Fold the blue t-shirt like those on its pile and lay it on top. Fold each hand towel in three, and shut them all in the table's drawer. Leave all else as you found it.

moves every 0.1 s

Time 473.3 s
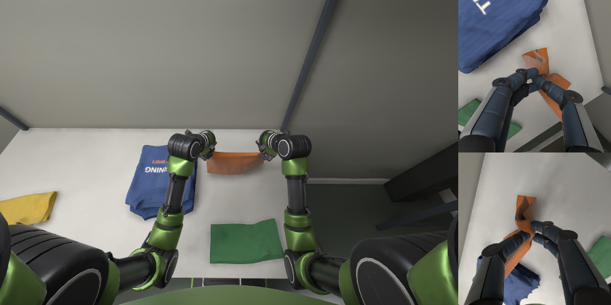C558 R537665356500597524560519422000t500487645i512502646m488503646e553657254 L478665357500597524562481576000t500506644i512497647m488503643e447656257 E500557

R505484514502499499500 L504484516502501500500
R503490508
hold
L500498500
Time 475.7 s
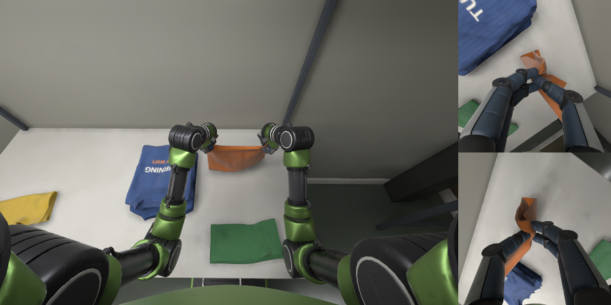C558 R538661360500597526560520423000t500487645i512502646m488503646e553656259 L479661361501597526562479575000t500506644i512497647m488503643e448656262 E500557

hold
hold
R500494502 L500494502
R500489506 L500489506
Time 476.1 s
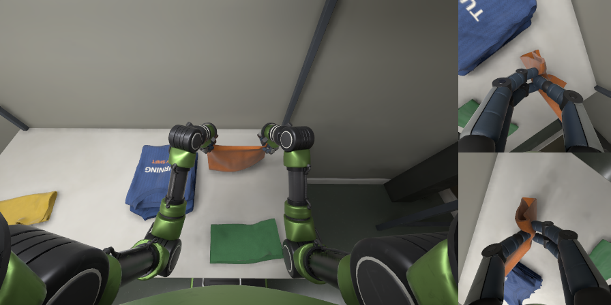C558 R538660361500597526560520423000t500487645i512502646m488503646e553656260 L479660361501597526562479575000t500506644i512497647m488503643e448656263 E500557

R501481512501501501500 L500481512500499500500
R502475516 L500475516
R502471519501502501500 L501471519501498500500
R502469520 L501469519
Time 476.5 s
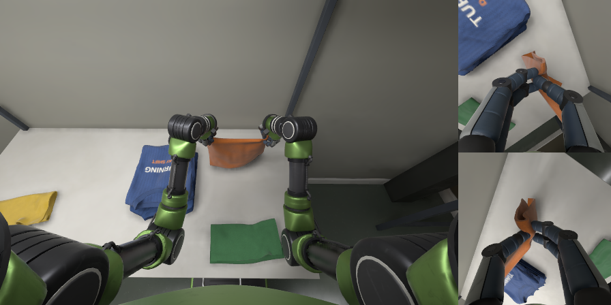C558 R538653366500597526559521422000t500487645i512502646m488503646e553654268 L480653366501597526562479576000t500506644i512497647m488503643e450654271 E500557

R501469519501502500500 L501469519501498499500
R501468519 L500469519
R501469519501502500500 L500469519501498499500
R502469519 L501470519
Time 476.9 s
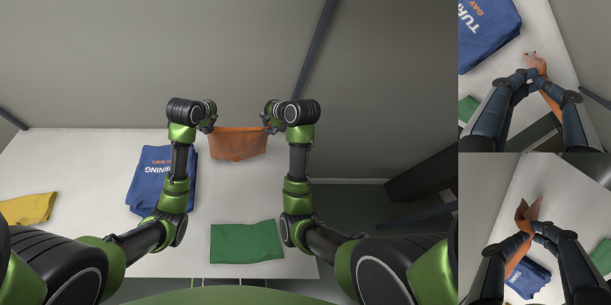C558 R539643373500596527558522421000t500487645i512502646m488503646e552651279 L480643373501596527560478577000t500506644i512497647m488503643e453650281 E500557

R502474516 L501474516501498500500
R502479512501501500500 L501480512
R501487506 L500487506
R500493502
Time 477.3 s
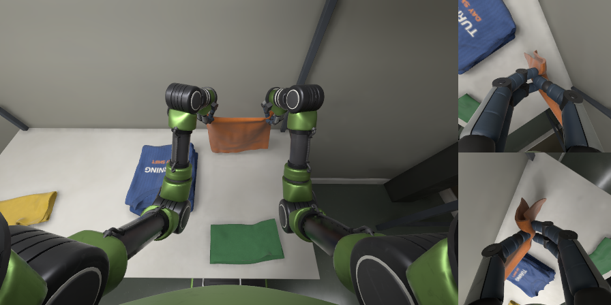C558 R539636377500596527557522421000t500487645i512502646m488503646e552647287 L480636378501596527558478578000t500506644i512497647m488503643e455646288 E500557

hold
hold
hold
hold
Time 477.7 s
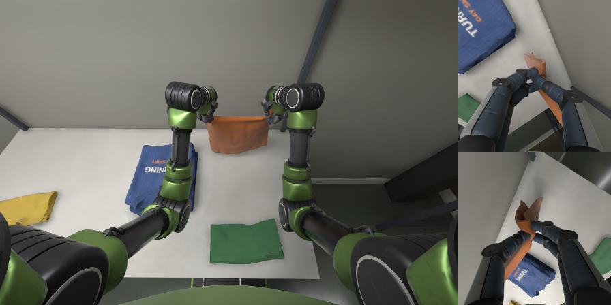C558 R539635378500596528556523421000t500487645i512502646m488503646e552647288 L480635378501596527558477578000t500506644i512497647m488503643e455646289 E500557

hold
hold
hold
hold
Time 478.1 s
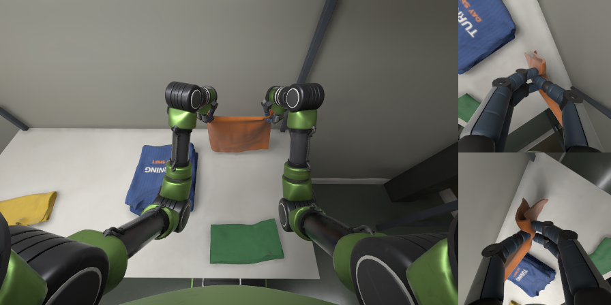C558 R539635378500596528556523421000t500487645i512502646m488503646e552647287 L480635378501596527558477578000t500506644i512497647m488503643e455646289 E500557

hold
hold
hold
hold
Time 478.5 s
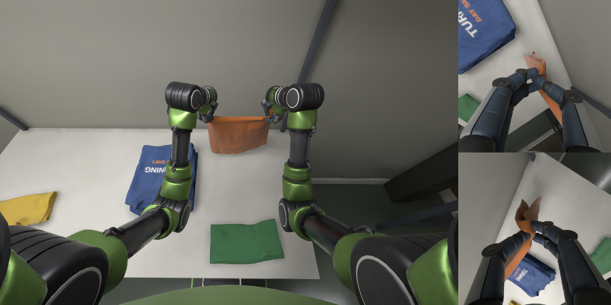C558 R539635378500596528556523421000t500487645i512502646m488503646e552647287 L480635378501596527558477578000t500506644i512497647m488503643e455646289 E500557

hold
hold
hold
hold
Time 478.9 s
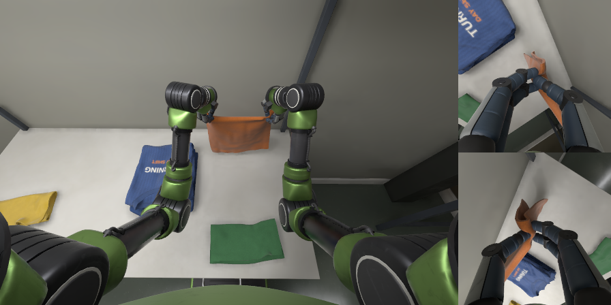C558 R539635378500596528556523421000t500487645i512502646m488503646e552647287 L480635378501596527558477578000t500506644i512497647m488503643e455646289 E500557

hold
hold
hold
hold
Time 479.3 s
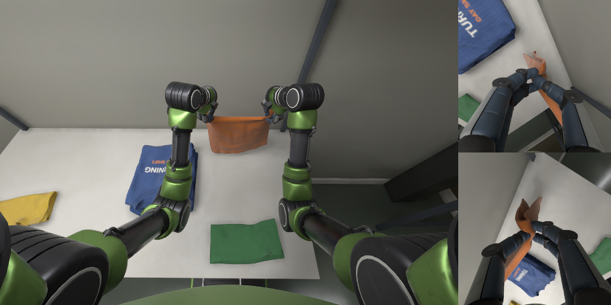C558 R539635378500596528556523421000t500487645i512502646m488503646e552647287 L480635378501596527558477578000t500506644i512497647m488503643e455646289 E500557

hold
hold
hold
hold
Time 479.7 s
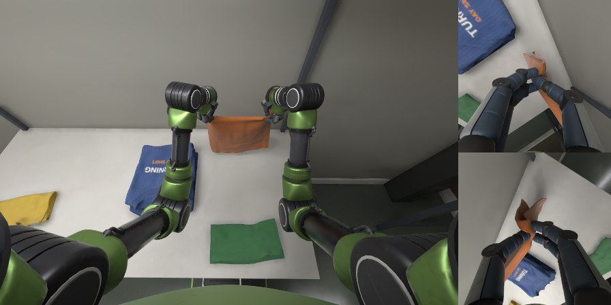C558 R539635378500596528556523421000t500487645i512502646m488503646e552647287 L480635378501596527558477578000t500506644i512497647m488503643e455646289 E500557

hold
hold
hold
R500505500 L500505500
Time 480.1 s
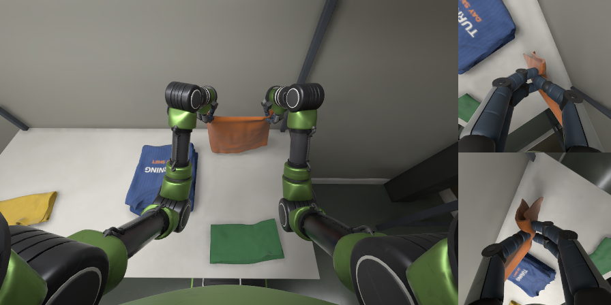C558 R539635378500596528556523421000t500487645i512502646m488503646e552647287 L480635378501596527558477578000t500506644i512497647m488503643e455646289 E500557

R501512501 L500512502499500500500
R501521502499500500500 L501521503
R502527501 L501527501499500500500
R501530496498500500500 L501530496499500500500
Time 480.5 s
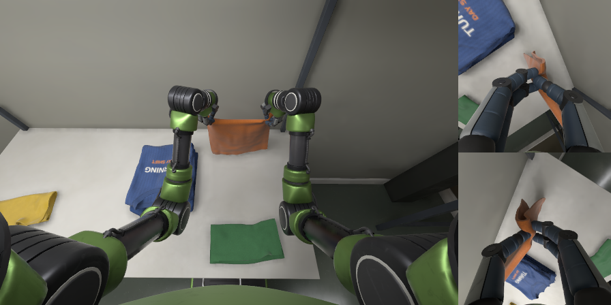C558 R540641379500596527556522420000t500487645i512502646m488503646e552648285 L481641379501596526558478578000t500506644i512497647m488503643e454647287 E500557

R501528488498499500500 L500528488499501500500
R500522479 L499522479499501500500
R500516472499499500500 L499516471499501500500
R499513467499499500500 L499514467498501501500
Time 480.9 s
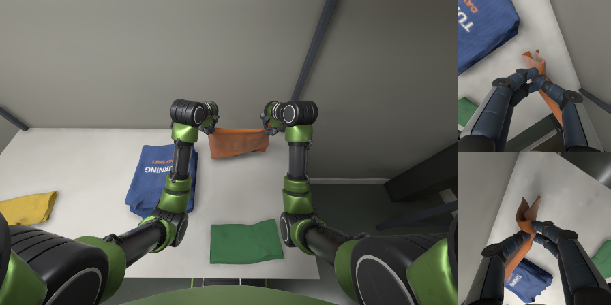C558 R540650373500597525557520420000t500487645i512502646m488503646e553652276 L481650374501597525559479578000t500506644i512497647m488503643e452651279 E500557

R499513466499498500500 L499513466498501501500
R500513466498498499500 L499514467498502501500
R500514467 L499514467
R500513467498498499500 L500513467498502500500
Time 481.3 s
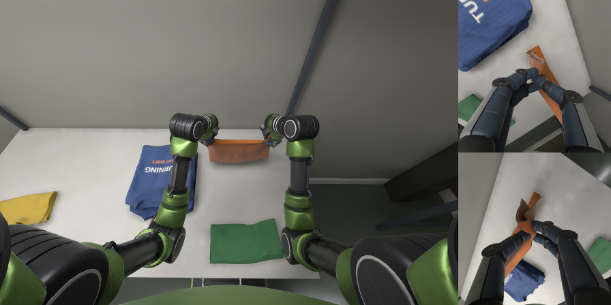C558 R540654362500597523559519421000t500487645i512502646m488503646e553655266 L481655363500597523561481577000t500506644i512497647m488503643e450654269 E500557

R499514467 L499513466
R499514467498498500500 L499514467498502500500
R500515468 L499516467
R500517468497498500500 L500517468497502501500
